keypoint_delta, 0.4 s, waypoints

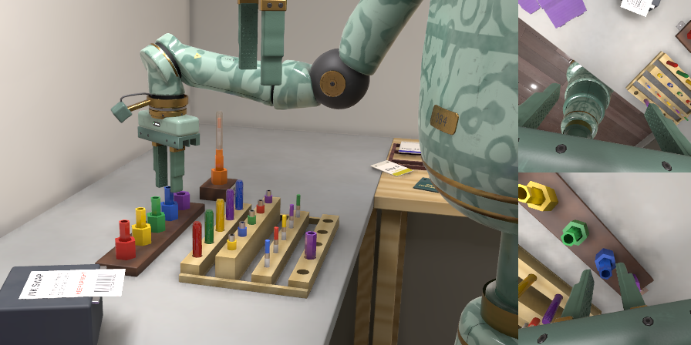R -150 356 1174, 0 100 0, -72 0 70, 30. L 1 99 768, 0 100 0, -21 0 98, 110. Base. Camera 1238, 0 28 96, 100 -2 0

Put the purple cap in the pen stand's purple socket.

R552475458503499500503500500 L500500500 B500500500
